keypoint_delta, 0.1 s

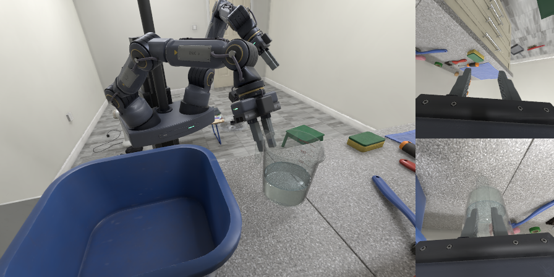R 126 276 423, 24 88 -41, 86 0 51, 22. L 246 169 815, 58 74 -35, 43 8 90, 48. Camera 423, -4 51 86, 100 7 0

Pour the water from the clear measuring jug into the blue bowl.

R500499501520499509482499486 L500500500
